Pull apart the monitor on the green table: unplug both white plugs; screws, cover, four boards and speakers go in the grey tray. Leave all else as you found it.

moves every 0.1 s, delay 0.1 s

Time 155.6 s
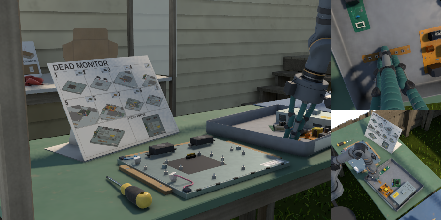C511 R598585557481596520530487594019e612458522

hold
R500500500
hold
hold
hold
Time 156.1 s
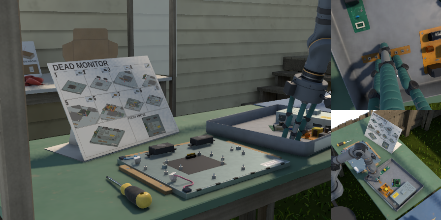C511 R598585557482596520530487594032e612458522

R503486497
R505470493
R505459490
R499457488
R479470484500501501500
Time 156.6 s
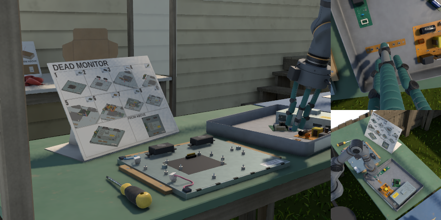C511 R599569553482596520530486594032e614443516

R459485480
R444494477499501500500
R445498479499502500500
R467500488
hold
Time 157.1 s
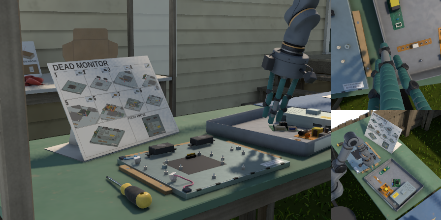C511 R576565543483596520533486593032e601440507

R500498500
hold
Re504499505
hold
hold
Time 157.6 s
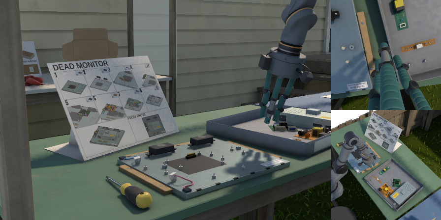C511 R576565543482596520533486594032e602439508

hold
R496500498500500500529e500500503
R479500493e492501500
R462500487500501500500e482503495
R451500482500502500500e476506491
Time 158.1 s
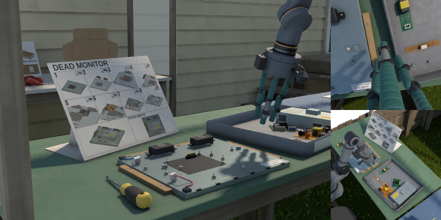C511 R567565540483596521533486593046e598440508

R446499479499502500500e472508487
R443499478e469509484
R441499478499501501500e468511483
R442499479500502501500e468513483
R442498479500502501500
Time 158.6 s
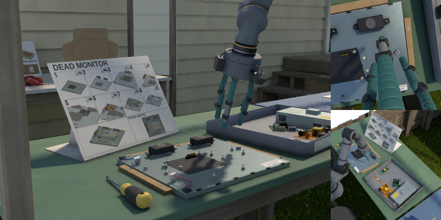C511 R537564529484597520537487592061e581446499

R443498480500502501500
R443499480
R443503481500501501500
R445508483500502501500
R457514489
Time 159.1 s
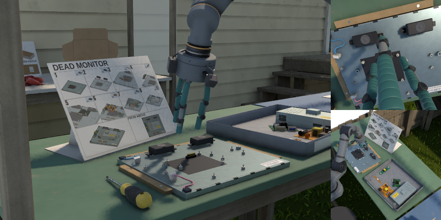C511 R506566517486597520540488591061e562458491

R474520498
R488517503
R497508504
hold
hold
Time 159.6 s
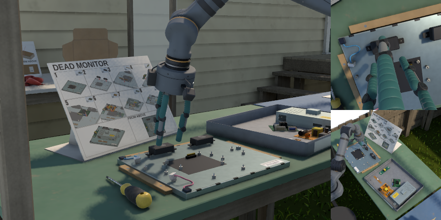C511 R499572517485597520540487591061e556466490

R499501501
R498508503
R497516505
R497517505
R498514504
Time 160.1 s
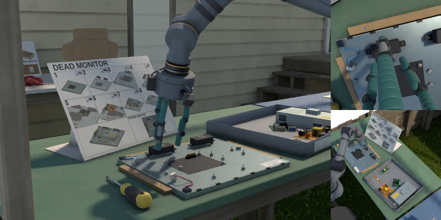C511 R498578518485597520540487591061e554469492

R498507502
R500503501501500500500
hold
hold
hold
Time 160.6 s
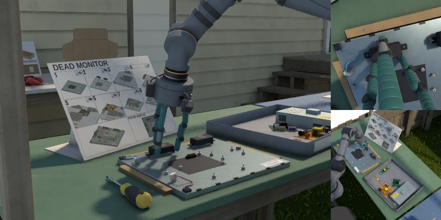C511 R498580519485597521540487591061e554471492

R500500500500500500477
hold
hold
hold
R499500500
hold
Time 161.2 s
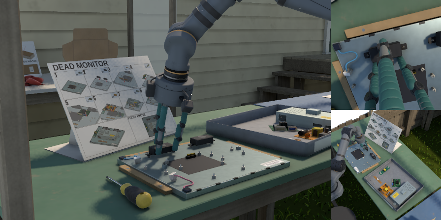C511 R498580519485597521540487591048e554471492

hold
hold
hold
hold
R499498500
R499496500
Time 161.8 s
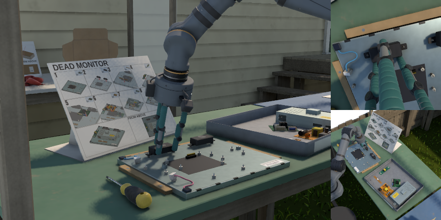C511 R498580519485597521540487591047e554471492

R499493500
R500491500
R501490500
R501486501
R505475504
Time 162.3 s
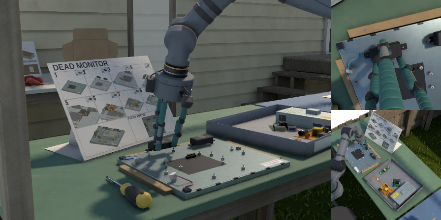C511 R497575519484597521540487591047e555468491

R512468509
R527477521
R540491532500499500500
R545499539499498500500
R547500539499498499500
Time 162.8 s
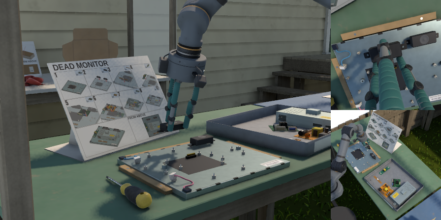C511 R511565530483596521539487591047e568456500

R547501538500498499500
R547501538
R547501538500499499500
R546500538499498499500
R546500538
